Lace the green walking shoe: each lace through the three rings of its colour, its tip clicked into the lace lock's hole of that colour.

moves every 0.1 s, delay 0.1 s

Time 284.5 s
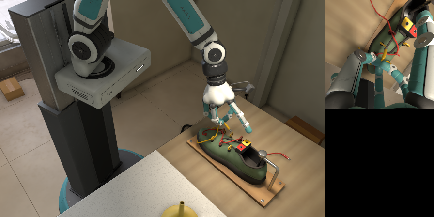C544 R547673418522594475408511463000t500491636i601467638m505505637r494505637l393466635e465542455

R500502502502503498500
hold
hold
hold
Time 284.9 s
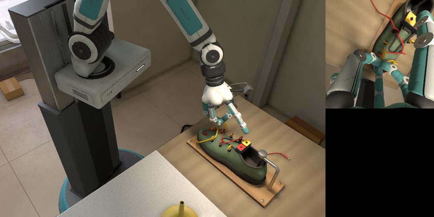C544 R547675419523594477406515468000t500491636i601467638m505505637r494505637l393466635e465542455

R499501499
R499504497
R501505496
R502505495
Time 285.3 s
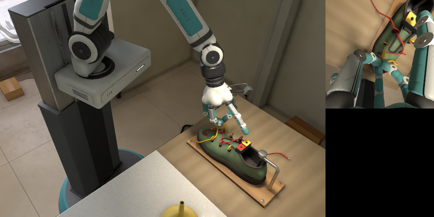C544 R547676419523594477406515468000t500491636i601467638m505505637r494505637l393466635e466542455

R502504495
R503503495
R504503495
R504503495
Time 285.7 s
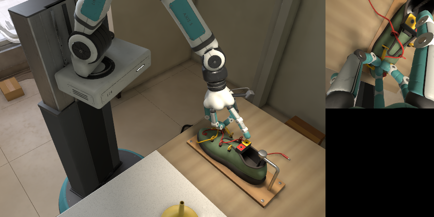C544 R549678417523594477406515468000t500491636i601467638m505505637r494505637l393466635e469543453

R503503495
R503503495
R503502494
R503502493
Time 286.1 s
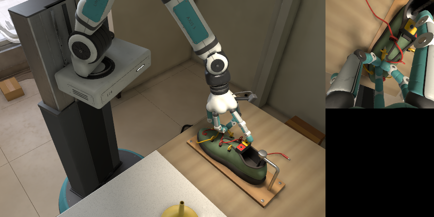C544 R551680415523594477406515468000t500491636i601467638m505505637r494505637l393466635e472545452

R502502494
R501501496
R500500498
hold
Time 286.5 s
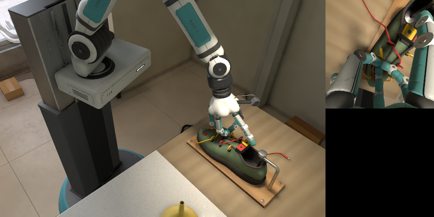C544 R552681412523594477406515468000t500491636i601467638m505505637r494505637l393466635e473546450

hold
hold
Rt500503496i503499498m497499496r503499496l499499499
Rt500497497i508498494m501504496r499504496l496498496
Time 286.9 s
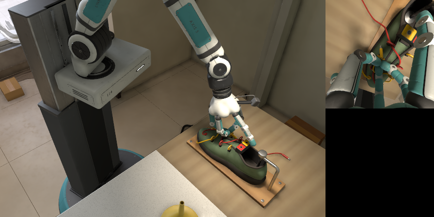C544 R552681412523594477406515468000t500491636i601467638m505505637r494505637l393466635e474546450

Rt500493497i510497492m504508496r497508496l495498495
Rt500493498i508498493m504508497r496508497l495499495
Rr498505499l497499497
Rt500498500m501502500
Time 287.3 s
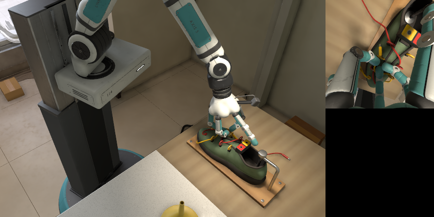C544 R552681412523594477406515468012t500486632i610464631m508511633r492511632l389464631e474546450

hold
hold
R498497500
R498495501
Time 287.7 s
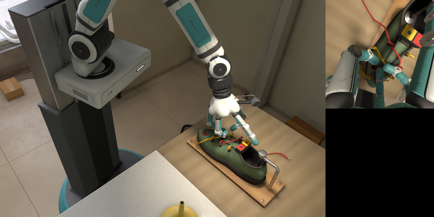C544 R552681412523594477406515468016t500484632i612464629m509513633r491513632l387463629e474546450

R498490503
R498487503
R497488502
R498490502
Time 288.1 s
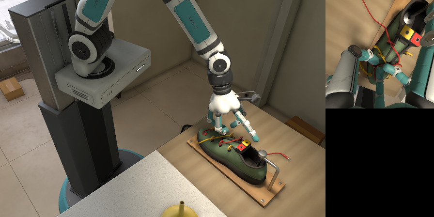C544 R552677413523594477406515468016t500484632i612464629m509513633r491513632l387463629e471545452

R499494501
hold
hold
R499499499499499502500
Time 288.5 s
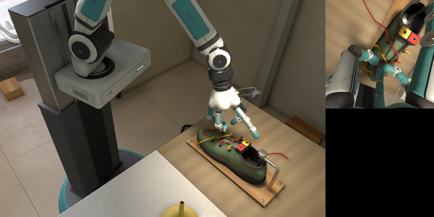C544 R552675414523594477406515468016t500484632i612464629m509513633r491513632l387463629e469544452

R499500500499496504500
R501501500498493506500
R501501500497490509500
R502501500497489511500
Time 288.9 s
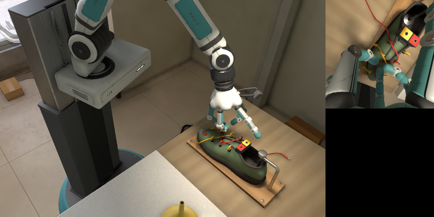C544 R552676414519595476408509463016t500484632i612464629m509513633r491513632l387463629e471545452

R502501500496488512500
R502501499496488512500
R502501499496488511500
R502501500496488511500
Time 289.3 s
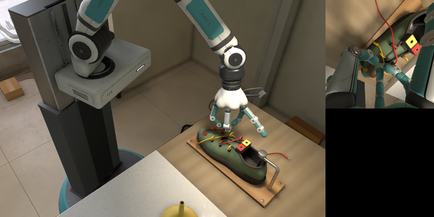C544 R553676414507596473416491447016t500484632i612464629m509513633r491513632l387463629e477547452

R502502500496488512500
R502502500497488512500
R502502500497488512500
R501501500496488511500
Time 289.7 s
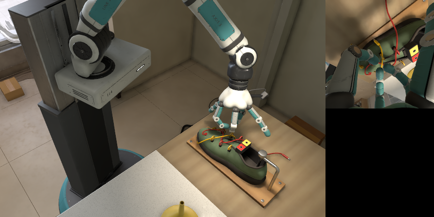C544 R555678414495595469430474433016t500484632i612464629m509513633r491513632l387463629e483551452

R502501500496488511500
R502501500496488512500
R501501500496488512500
R501501501496488511500
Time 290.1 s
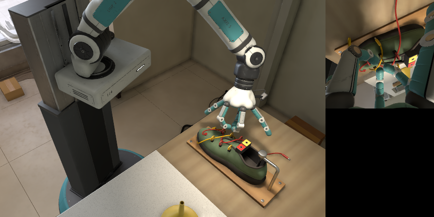C544 R556678413484591461450459424016t500484632i612464629m509513633r491513632l387463629e489555453

R501501501496488511500
R502501500497488512500
R502502500497488512500
R501502500496488511500
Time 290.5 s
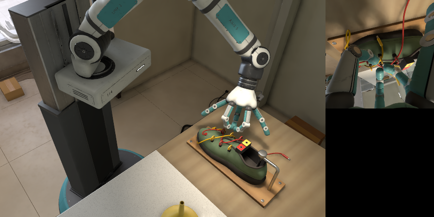C544 R557679414476585453473448419016t500484632i612464629m509513633r491513632l387463629e494560455

R500501500496488511500
R500501500496488512500
R501502500496488512500
R501502500496488511500
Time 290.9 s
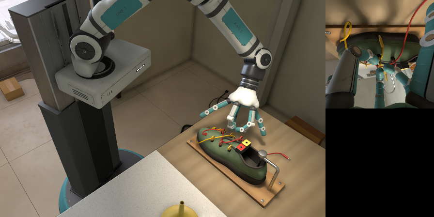C544 R557680413471578444498441419016t500484632i612464629m509513633r491513632l387463629e499564457

R501502500497488511500
R500502499497488511500
R500501499497489510500
R500501500497492508500
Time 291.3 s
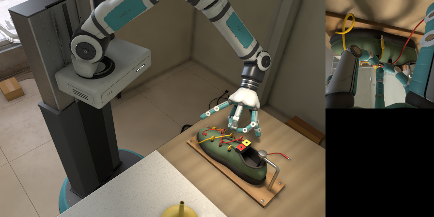C544 R558681413469569435523439424016t500484632i612464629m509513633r491513632l387463629e503568459

R499500500498495505500
R499500500499497502500
hold
hold
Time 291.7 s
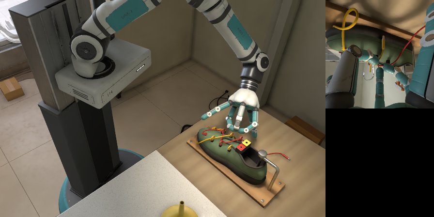C544 R559681413470565430535439429016t500484632i612464629m509513633r491513632l387463629e504569461

hold
R500502497503499500500
R501505495506497501500
R501507493507496501500
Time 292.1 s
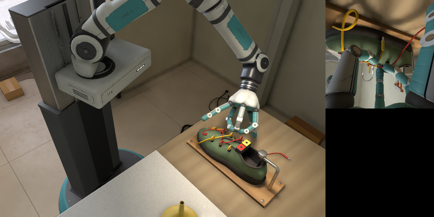C544 R559682412471567432536442427016t500484632i612464629m509513633r491513632l387463629e504570460

R500508493507497500500
R499507493505498500500
R498505494
R497503497
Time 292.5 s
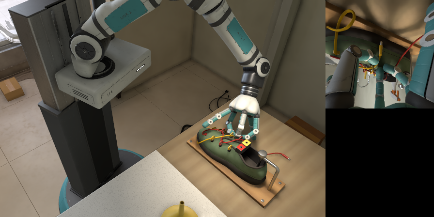C544 R560686409473572436540448424016t500484632i612464629m509513633r491513632l387463629e504569458

R497502498
hold
Rr500500501
Rt500500501
hold
Rt500501501m499498500
Rt500504500m497496500r502497501
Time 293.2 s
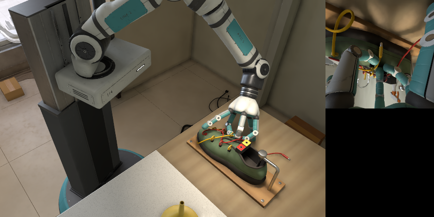C544 R559687409473572436540448424016t500484632i612464629m509513633r491513632l387463629e504570457

Rt500505500m497496500
Rt500505500m497496499r503497500
Rt500505500m497495499r503497500
Rt500505500m497496500r502497501
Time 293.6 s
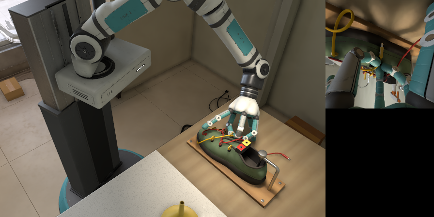C544 R559687409473572436540448424006t500490632i612464629m507508633r493509632l387463629e504570457

Rt500505500m496496501r502497501
Rt500505500m495495501r503497501
Rt500505499m494495499r504496501
Rt500501499m494495498r505495502
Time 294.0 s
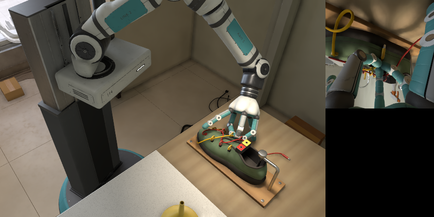C544 R560686409473572436540448425000t500494634i612464629m506505636r494508634l387463629e504570457

Rm494495497r505494500
Rt500504496m495497497r503498497l500500501
Rt500507495i498500502m495498496r503499496l504501504
Ri496501503l506502505
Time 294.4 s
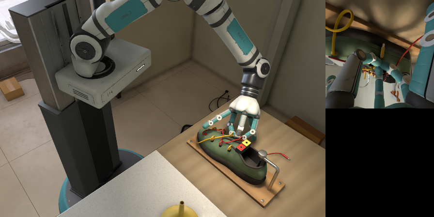C544 R560686409473572436540448425000t500492635i612464629m505502636r494505634l387463629e504570457

Ri495501504m495498497
Ri495502504l503501502
hold
Ri497501503l498500498
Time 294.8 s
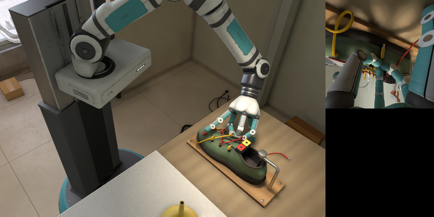C544 R560687409473572436540448424000t500493635i607465634m505503636r494506634l397466638e504570457

Ri497501503
R497500498i496501503
R498498499i494502504
R499495501502502498500
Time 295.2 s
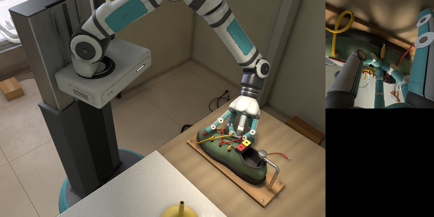C544 R560687409473572436540448424000t500493635i603467637m505503636r494506634l399467639e504570457

R500492502503505495500
R501490502505508491500
R502489502507510489500i501500500l495498496
R501489501508511488500
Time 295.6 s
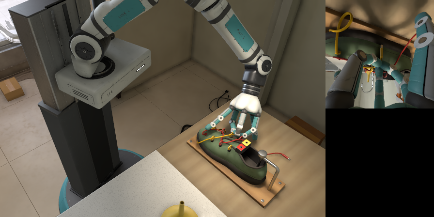C544 R560684410475578443528449418000t500494634i600468639m505504636r494507634l399467639e502567456

R501490501508511488500
R499490500507511488500t500504497
R498490498507511488500i500500499
R497490498508511487500
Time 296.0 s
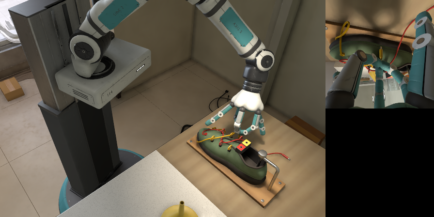C544 R561680411481588456505456411000t500494634i601467639m505504636r494507634l397466637e496561454

R495491497508511487500
R495491497508510488500
R495491497508510488500
R495491497507511488500
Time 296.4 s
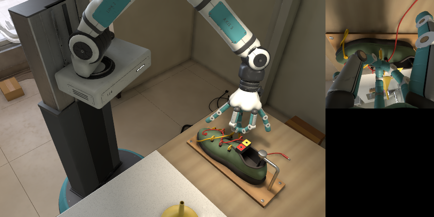C544 R560677410493595469483468407000t500494634i601467638m505504636r494507634l396466637e488555451

R495491497507511488500
R495491497508511488500
R495491497508511488500
R495491497508511488500
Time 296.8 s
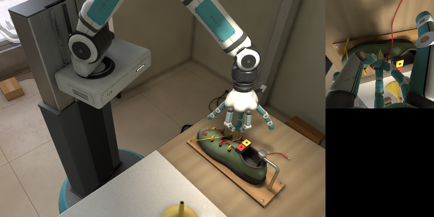C544 R559673409506598479462483409000t500494634i601467638m505504636r494507634l396466637e480550449

R495492497507510488500
R495493498505508490500
R496495499504505494500
R498497499502503497500
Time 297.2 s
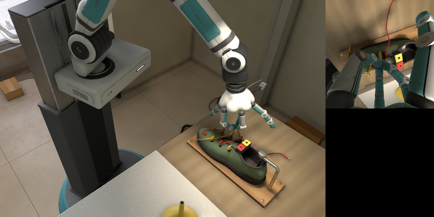C544 R558670409519597486448498414000t500494634i601467638m505504636r494507634l396466637e473546449

hold
hold
hold
hold
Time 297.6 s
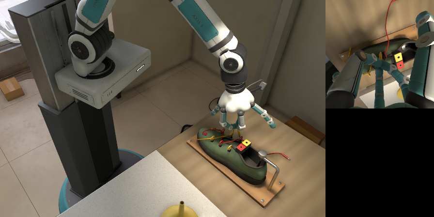C544 R558670409521597487447500415000t500494634i601467638m505504636r494507634l396466637e472545449

hold
R497497499500500499500
R495494497499500498500
R493489495498501497500
R493486493498501496500
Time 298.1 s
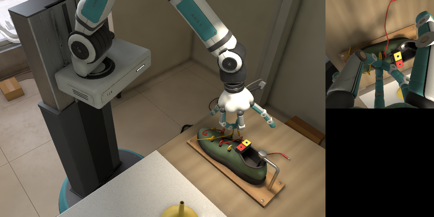C544 R557669408522597486447500415000t500494634i601467638m505504636r494507634l396466637e470545449

R495486489497501495500
R498489486496501494500
R501493484496502494500
R502495484497502495500
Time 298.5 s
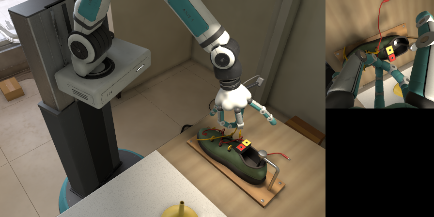C544 R556664404528594481446500416000t500494634i601467638m506504637r494507634l396466637e465542450

R503498485
R503499486
R503500489t500505496i500500501
R501500494t500504497
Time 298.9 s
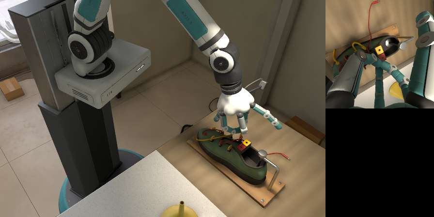C544 R558663397532592478444500417000t500494634i601467638m506504637r494507634l396466637e466543448

R499499497m495497497
Rm495498497r503497497
Rt500503497
hold
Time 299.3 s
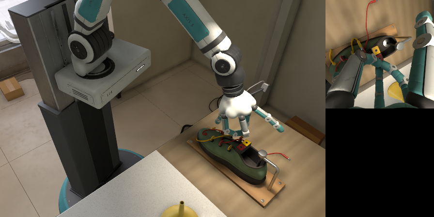C544 R558663395532592478444500417000t500494634i601467639m506504637r493507634l396466637e467544447

Ri500500499
R499499500t500503497
Rm496498497
Rm496499497
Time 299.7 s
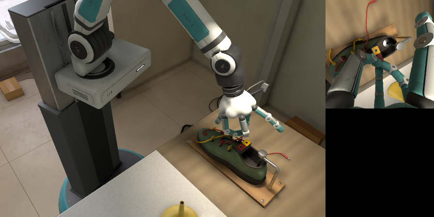C544 R558663395532592478444500417000t500494634i600468639m506504637r493507634l396466637e467544447

Rt500502497
hold
R496501500501499499500t500501497i502499500m496500497r503498497l496499497
R491505502502498497500t500496499i506498496m500504498r500502498
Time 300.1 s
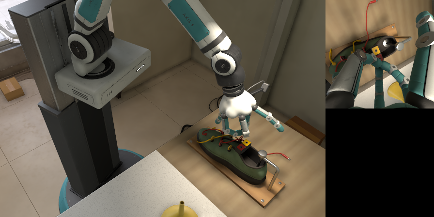C544 R558663395532592478444500417000t500493633i601467638m506504636r493506634l396466637e467544447

R485509503505496496500t500490500i509497493m503509498r497505499l493498494
R481512505507495495500t500489501i505498496m504510498r497506500l494498494
R479514506508494494500t500493500r498505500l496499496
R478515506508494494500t500498500i504499497l497499496
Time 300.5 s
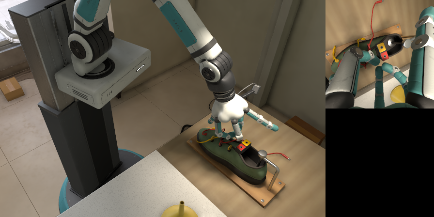C544 R554667397538591486449509415012t500485633i607465634m508511633r491510633l390465632e464543446

R478515505507494494500i504499496m501501500l498499498
R479515506507494494500t500501500
R478516507508493494500i503499497
R474519507510492493500i502499498m500499500l496499496
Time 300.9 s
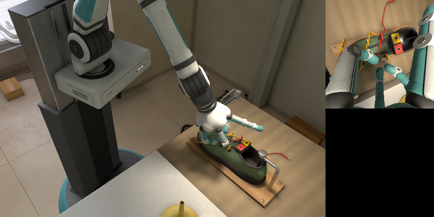C544 R545674400547588500458522412018t500483633i610464632m510514633r490513633l391465633e462543443

R472521507511491491500
R472521508512491490500i503499497
R473521509512491490500t500501500m499499500l498499498
R474521510511491490500
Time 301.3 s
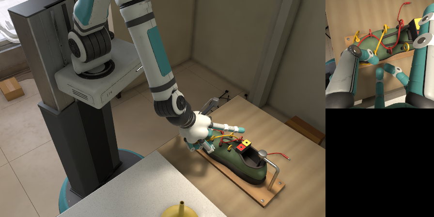C544 R534683404556580520473541413017t500483632i610464632m510514633r490513633l391465633e462546433

R477519509510492492500i503499497
R484514507508494494500l496499496
R490508505505496496500
R495503503
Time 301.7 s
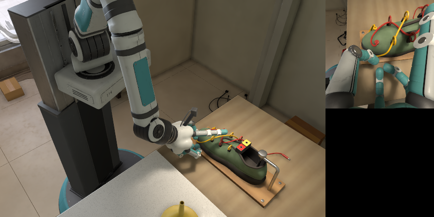C544 R525690408563568538488556418016t500484632i611464631m509513633r490513633l391465633e464554419

hold
hold
R499499500
hold
R500500501502502500500
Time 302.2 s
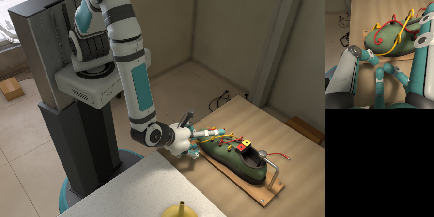C544 R524691409563567540490557419016t500484632i611464631m509513633r490513633l391465633e464555417

R502502502504504500500
R505504503507507499500
R507505504510511499500
R507504504510510499500
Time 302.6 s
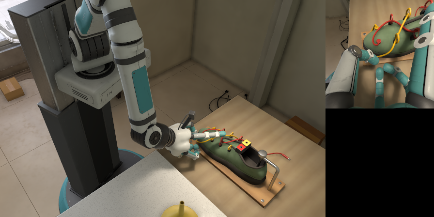C544 R525692410566564540486562423016t500484632i611464631m509513633r490513633l391465633e465557416

R506504504508507499500
R505504503504504500500
R504504504501502500500
R503502503
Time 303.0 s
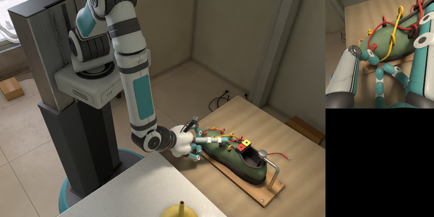C544 R529694411570559539478571433016t500484632i611464631m509513633r490513633l391465633e468561413

R502502502
R501501501
hold
hold
